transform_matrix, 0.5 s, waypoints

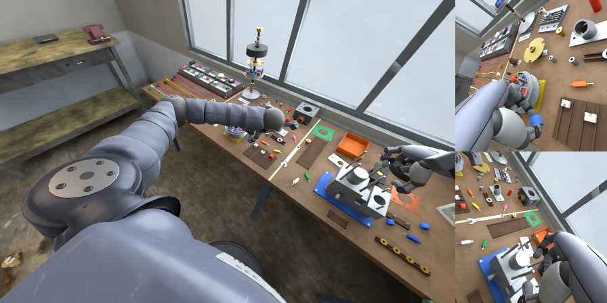R 520 -188 1024, 0 0 -100, 91 42 0, 25, tips 16 19 106, 16 75 108, 6 43 74, -10 40 66, -22 39 59. L 560 232 874, -13 16 -98, -76 -65 0, 5, tips 15 -32 124, 16 -59 125, 7 -44 64, -10 -41 57, -22 -41 52. Base. Head 35 52. Camera 111 44 1384, 50 36 -79, 58 -81 0
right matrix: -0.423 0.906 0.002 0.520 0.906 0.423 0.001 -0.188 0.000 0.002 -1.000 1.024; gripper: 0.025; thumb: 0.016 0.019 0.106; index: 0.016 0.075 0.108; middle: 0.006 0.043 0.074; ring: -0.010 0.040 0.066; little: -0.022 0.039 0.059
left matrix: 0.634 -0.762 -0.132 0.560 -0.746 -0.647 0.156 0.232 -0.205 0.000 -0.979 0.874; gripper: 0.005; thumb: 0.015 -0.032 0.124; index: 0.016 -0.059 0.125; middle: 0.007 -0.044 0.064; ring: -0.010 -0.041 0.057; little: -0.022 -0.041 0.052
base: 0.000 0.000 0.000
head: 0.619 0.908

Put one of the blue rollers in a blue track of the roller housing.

right matrix: -0.423 0.906 0.001 0.521 0.906 0.423 0.001 -0.189 0.000 0.002 -1.000 1.024; thumb: 0.016 0.018 0.106; index: 0.017 0.075 0.107
left matrix: 0.967 -0.143 -0.211 0.585 -0.139 -0.990 0.034 0.311 -0.214 -0.003 -0.977 0.926; gripper: 0.000; thumb: 0.017 -0.043 0.120; index: 0.018 -0.048 0.121; middle: 0.007 -0.045 0.063; ring: -0.010 -0.042 0.056; little: -0.021 -0.041 0.052
